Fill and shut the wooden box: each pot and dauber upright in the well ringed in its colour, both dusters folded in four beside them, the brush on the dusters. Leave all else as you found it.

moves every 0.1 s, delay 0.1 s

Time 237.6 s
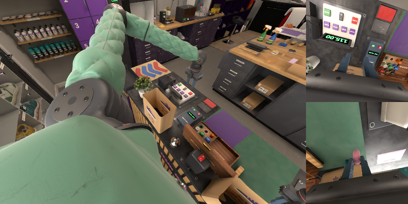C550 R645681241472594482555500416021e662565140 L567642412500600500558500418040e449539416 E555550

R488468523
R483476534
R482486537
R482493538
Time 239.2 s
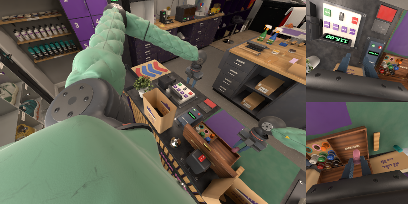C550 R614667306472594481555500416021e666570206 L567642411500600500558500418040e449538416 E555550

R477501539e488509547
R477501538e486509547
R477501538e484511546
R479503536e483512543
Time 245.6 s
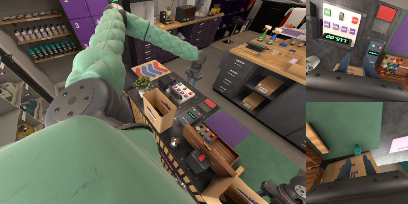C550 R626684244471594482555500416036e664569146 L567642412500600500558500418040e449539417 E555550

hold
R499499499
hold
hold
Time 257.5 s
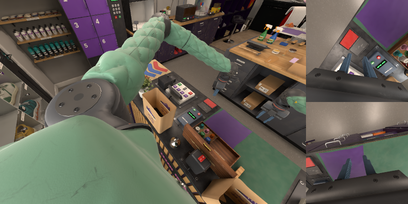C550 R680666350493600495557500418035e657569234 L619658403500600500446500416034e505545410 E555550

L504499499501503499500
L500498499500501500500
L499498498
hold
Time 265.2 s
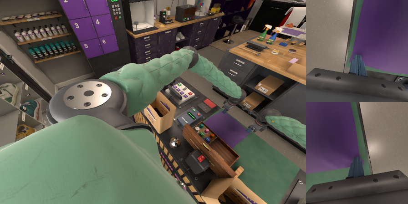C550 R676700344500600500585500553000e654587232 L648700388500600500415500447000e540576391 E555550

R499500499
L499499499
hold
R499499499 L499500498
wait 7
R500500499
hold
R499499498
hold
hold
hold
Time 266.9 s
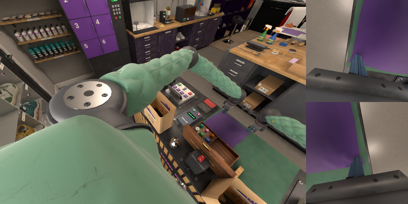C550 R676700344500600500585500553000e654587232 L648700388500600500415500447000e539576391 E555550

R500500499
hold
L499499499
R499499499
L499500498
hold
hold
hold
R500500499
hold
hold
R499499499
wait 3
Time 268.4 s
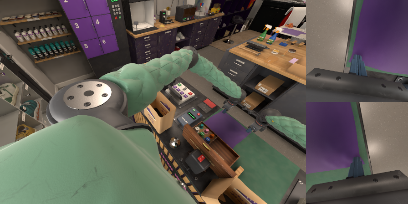C550 R676700344500600500585500553000e654587232 L648700388500600500415500447000e539576391 E555550

hold
L499499499
hold
hold
R500500499 L499500498
hold
R500499499
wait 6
R499497499 L499497499
R499494499 L499494498
R499491498 L498491498
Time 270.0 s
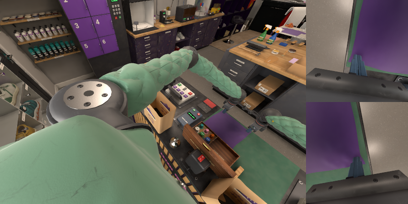C550 R675699344500600500585500553000e654586231 L648699388500600500415500447000e539576391 E555550

R498488497 L497488498
R496486496 L496485497
R496486496 L496485496
R497491497 L497491497
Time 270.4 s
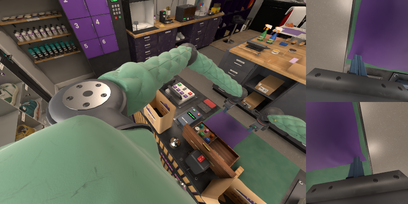C550 R674695343500600500585500553000e656583229 L647694387500600500415500447000e537572393 E555550

hold
hold
hold
hold
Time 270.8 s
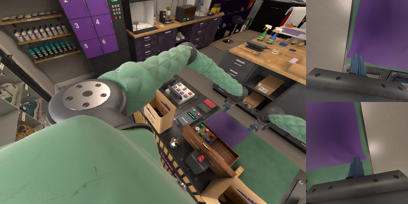C550 R674694343500600500585500553000e656583229 L647694387500600500415500447000e537572393 E555550

hold
hold
hold
hold
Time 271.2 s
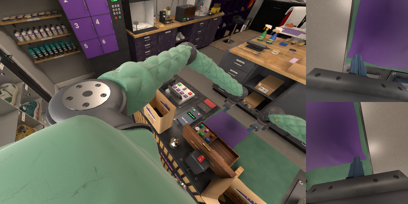C550 R674694343500600500585500553000e656583229 L646694387500600500415500447000e537572393 E555550

R499499498
hold
hold
hold
R497498498500500499518 L498499498501500500518
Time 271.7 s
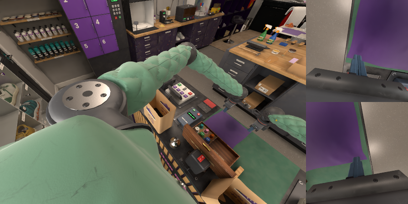C550 R674694343500600500585500553000e656583229 L646694387500600500415500447000e537572393 E555550

R495499498500499499540 L496499497501500500540
R494500498500499500540 L495500496500500499540
R494502497500500500540 L495502496500500499540
R495503497500500500522 L495504496501500500539
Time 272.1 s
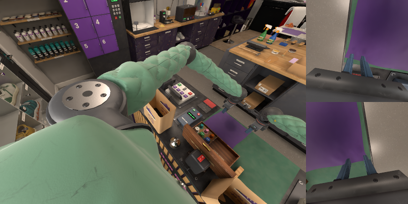C550 R672695343500600500585500553057e656583228 L645695386501600500415501447040e535572394 E555550

R497504497 L496504496
R497506497 L497505496e510511491
R498507497 L498506497e512512490
R498506498 L499505497
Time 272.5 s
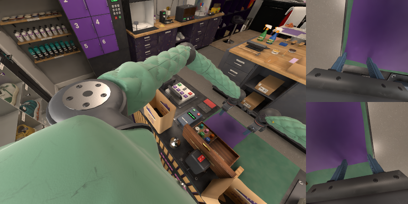C550 R671698342500600500584500554060e656585228 L644698385500600501415501447060e536573393 E555550

R499504498 L499504498
R499502498
hold
R499498499 L499498499
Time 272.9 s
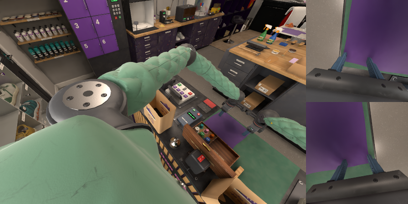C550 R671700342500600500584500554060e655586229 L644700384500600501415501447060e536574393 E555550

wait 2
R500500499 L499500499
R499502499 L499502499
R499503498 L499502499
R499503498 L499503499
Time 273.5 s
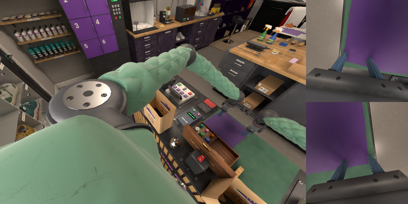C550 R671700342500600500584500554060e655586229 L644700385500600501415501447059e537574393 E555550

hold
hold
hold
R499503498500500500490 L499503499500500500490
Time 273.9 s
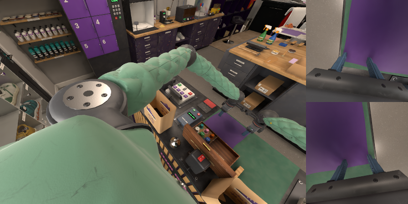C550 R671700343500600500584500554060e656587230 L644700385500600501415500447059e537575393 E555550

R499503498500500500490 L499503499500500500490
R499503498500500500490 L499502499500500499490
R499503498500500500490 L499502499500500499490
R499503498500500500490 L499502499500500500490
R500503498500500500490 L500502499500500500490
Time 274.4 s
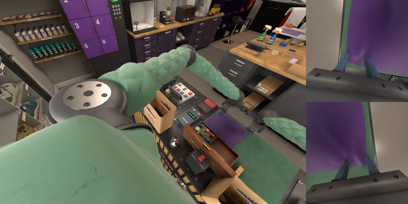C550 R671700343500600500584500554042e656587230 L644700385500600500415500447041e537575393 E555550

R500502498500500500490 L500502499501500500490
R499502498500500500490 L499502499501500500490
R499503498500500500490 L499502499500500500490
R499503498500500500490 L499502499500500500490
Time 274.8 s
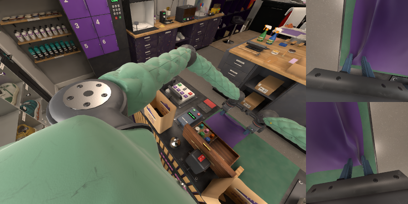C550 R671700343500600500584500554024e656587230 L644700385500600501416500446022e538575393 E555550

R499502498500500500490 L499502499500500499490
R499502498500500500491 L499502499500501499491
R499502498500500500493 L499502499500501500493
R499503498500500500495 L499501500500500500495
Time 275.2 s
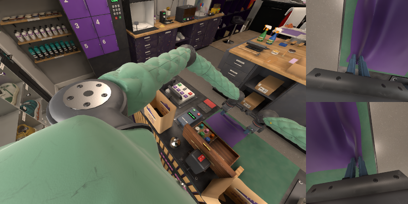C550 R671700343500600500584500554006e656587230 L644700385500600500415500447006e537575393 E555550

hold
L500502500
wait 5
L499501500
hold
hold
L499502500
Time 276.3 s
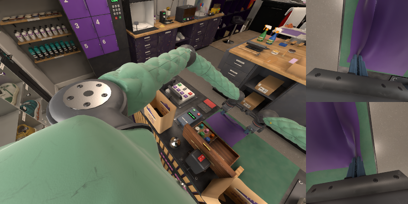C550 R671700343501600500584499554003e656587230 L644700385500600500415500447003e537575393 E555550

R499502497
hold
R499503497
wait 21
R499504497
hold
R499503497
hold
hold
hold
hold
hold
hold
hold
hold
R499496497 L499495500
R499489497 L499488500
R499480498 L500480500
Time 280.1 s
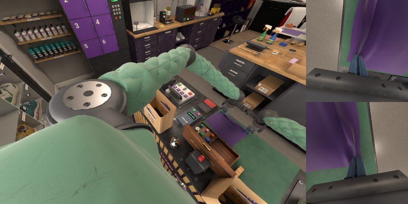C550 R671699342500600500584500554003e656585229 L644698385500600500415500447003e536574394 E555550

R498473498 L499473498
R498471498 L498472497e506491498
R500471498 L499473498e507492497
R500472498 L500473498
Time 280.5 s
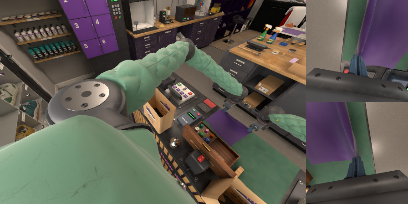C550 R671687342501600500584500554003e658579225 L644688384501600500415501447003e533566396 E555550

R501474498 L500475499
R501474499500499500500 L501474499
R501474499 L501474498500499501500
R500473498 L500474498e508493496
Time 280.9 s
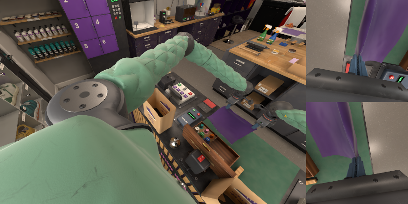C550 R671676342501600500584499554003e660573223 L644677384500600500416500446003e531561398 E555550

R500472497 L500473498
R500473498 L500473498
R501472498 L500474497
R501473498 L501474498
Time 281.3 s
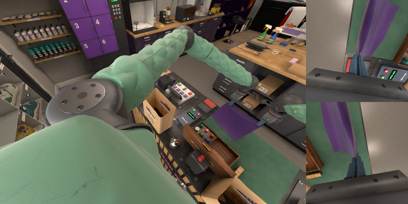C550 R671665341501600500584500554003e662566221 L644666384500600500416500446003e530554400 E555550

R502473498e499500508 L502474498e508494496
R502474498500499501500e499492506 L501475497e508493495
R501475497 L502475497500499500500
R501477498500500500500 L501479497
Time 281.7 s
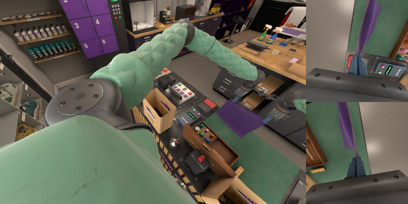C550 R672653341500600500584500555003e663560219 L645655383500600500416500445003e529548400 E555550

R500486498 L499486498
R499492499 L499491499
hold
hold
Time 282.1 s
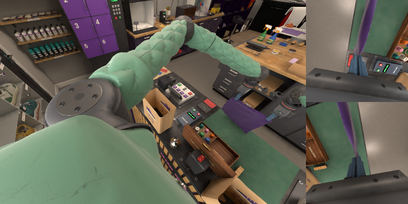C550 R673650341500600500584500555003e664558218 L645651383500600500416500445003e528546401 E555550

hold
R500498498
hold
R499498498
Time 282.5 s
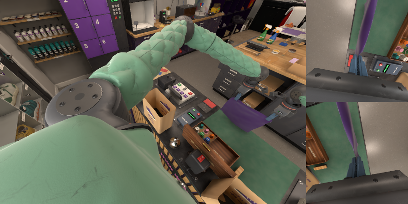C550 R673650341500600500584500555003e664558218 L645652383500600500416500445003e528546400 E555550

hold
hold
hold
hold
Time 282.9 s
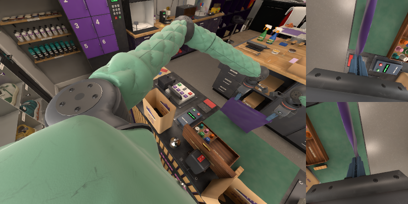C550 R673650341500600500584500555003e664558218 L645652383500600500416500445003e528547401 E555550

hold
hold
hold
hold
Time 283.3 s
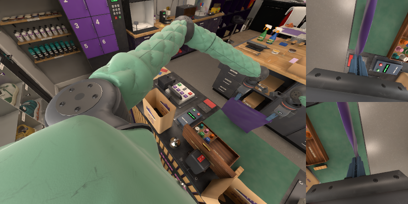C550 R673650341500600500584500555003e664558218 L645652383500600500416500445003e528546401 E555550

hold
hold
hold
hold
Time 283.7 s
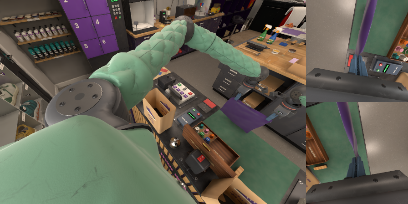C550 R673650341500600500584500555003e664558218 L645652383500600500416500445003e528546401 E555550

hold
hold
R500496499 L500502498
R500493500 L501505498
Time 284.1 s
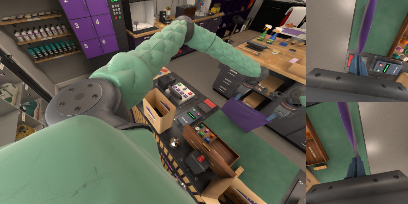C550 R673650341500600500584500555003e664558218 L645652383500600500416500445003e528547400 E555550

R500492500 L501506498
R499493499 L501506497
R495497496 L496506495
R491502493 L491505493e507507497
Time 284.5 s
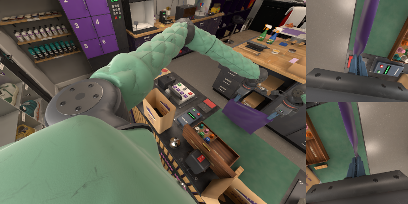C550 R672648341500600500584500555003e664557218 L645656382500600500416500445003e529549400 E555550

R489504492 L488504492
R488504492 L488503492
R489504491 L489504492
R489505491 L489505492
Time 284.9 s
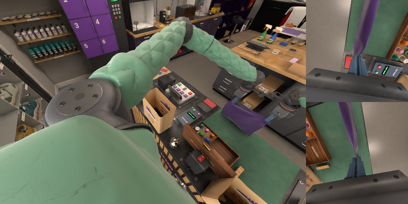C550 R667650338500600500584500555003e665557215 L641658379500600500416500445003e526548402 E555550

R489505492 L489504492
R488505492 L488505491
R487508491 L487508491
R487511491 L486512491e504511498
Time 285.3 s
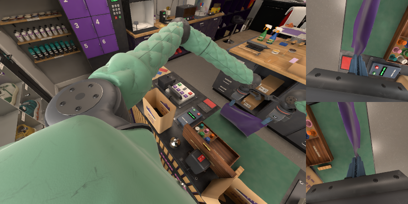C550 R663653335500600500584500555003e665559213 L636661376500600500416500445003e524549403 E555550

R486513490 L486514491e506510497
R487513490 L487513490
R486515490 L486513490
R486515490 L486514490
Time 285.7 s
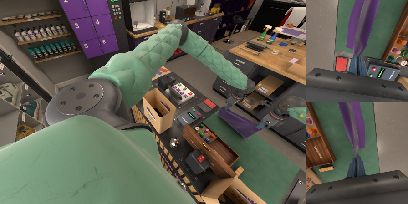C550 R657660331500600500584500555003e665562211 L630668373500600500416500445003e522552404 E555550

R486513490 L486513490
R486513491 L487513491
R487513491 L487512491
R487512491 L487512491
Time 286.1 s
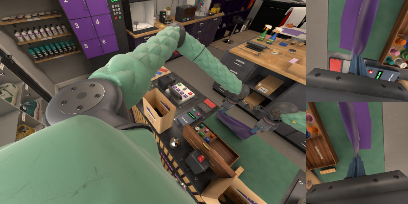C550 R651667327500600500584500555003e665565209 L625674369500600500416500445003e520555405 E555550

R488512491 L488512492e505510497
R488512491 L488512491
R488513491 L488512491
R488513491 L487513492
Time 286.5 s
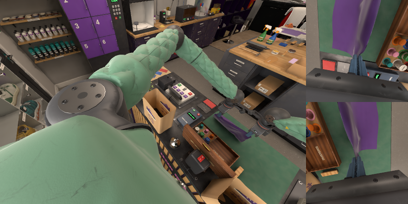C550 R646673324500600500584500555003e665569208 L620681366500600500416500445003e519558405 E555550

R489512492 L488512491
R488511492 L488512491
R487512491 L488512491
R489511491e498509504 L489511492
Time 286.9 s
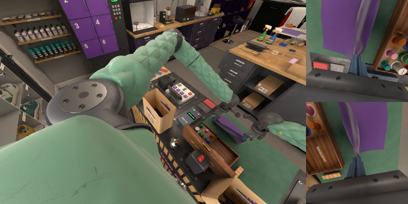C550 R641679321500600500584500555003e665572207 L615687362500600500416500445003e518561405 E555550

R493507494e498506506 L493506494e507507497
L497501497
hold
hold
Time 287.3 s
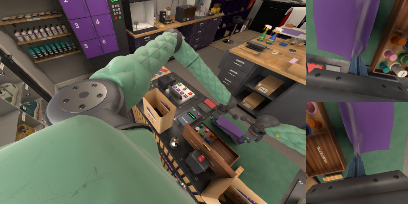C550 R640681320500600500584500555003e665572207 L613689361500600500416500445003e518561405 E555550

hold
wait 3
R503501501500501500500 L502498501501501500500
R508504503500502500500 L506499503501502500500
R511507505501502500500 L509500505500502500500
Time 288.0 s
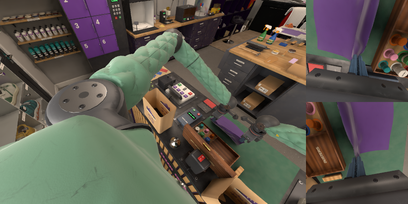C550 R641682321500600500584500554003e665573208 L614688362500600501416500446003e519561405 E555550

R513510507501502500500 L511501506500502500500
R513511507 L511502507
R512511507 L511504507
R512511507 L511506507
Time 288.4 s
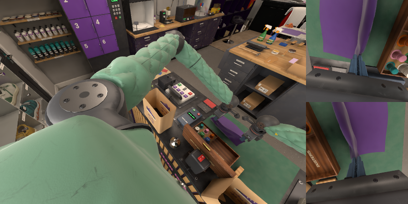C550 R647687324499600500585500552003e663576210 L619690366500600500415500448003e521563404 E555550

R511512506 L511507506
R511512505 L510508505e515511491
R511512505 L509508505
R510513505 L509508505
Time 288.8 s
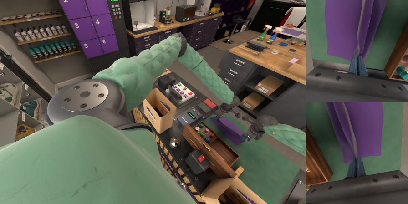C550 R652693327500600500585500552003e662580213 L624694369500600500415500448003e525565401 E555550

R509514505 L508509504
R507512503 L506508503
R504507502 L504505502
hold
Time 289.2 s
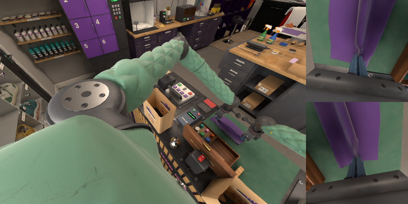C550 R655698329499600500585500552003e660583216 L627697370500600500415500448003e527568400 E555550

R500500499
R500500499
hold
hold
hold
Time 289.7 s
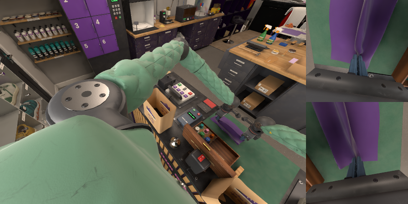C550 R656698330500600500585500552003e660583216 L628698370500600500415500448003e528569400 E555550

hold
R500496498500501499500 L498496500
R500492499 L498492500500501500500
R500488499 L499489499
R499486499 L499487499
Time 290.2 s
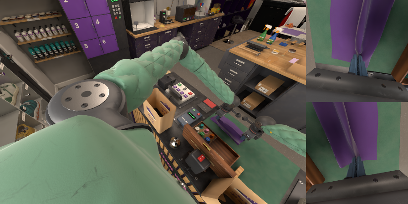C550 R656696329500600500586500551003e661582216 L627696370500600500414500449003e526568400 E555550

R499487499 L500487499
R500491499 L500490499
hold
R500499498499500500500
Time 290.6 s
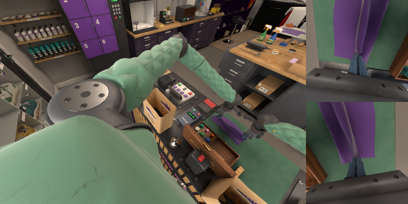C550 R656692330500600500586499551003e662580215 L627692371500600500414500449003e526566401 E555550

R497502498 L498502498e510506494
R495504497 L495505496
R493506495 L493506495
R492507494 L492507494
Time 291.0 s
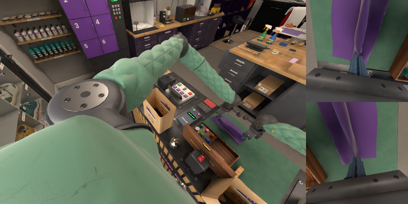C550 R654695329500600499586500551003e661581215 L626695370500600500414500449003e526566401 E555550

R492507494e496508507 L492506494
R493507494e496508506 L492506495
R494504496e496509505 L494504496
R495503496e497507505 L495503497
